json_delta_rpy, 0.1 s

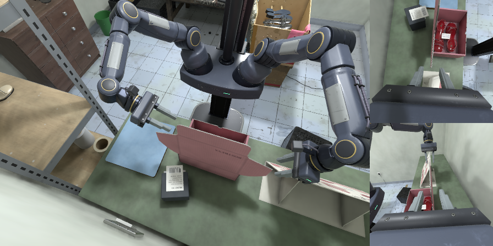R 589 -70 382, 1 92 -39, 100 -1 0, 40. L 590 316 307, 0 -41 -91, -100 1 0, 40. Base. Camera 880 119 933, -47 -22 -85, -35 94 -5

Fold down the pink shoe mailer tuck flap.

{"right": {"position": {"x": 0.0, "y": 9.0, "z": -3.9}}}
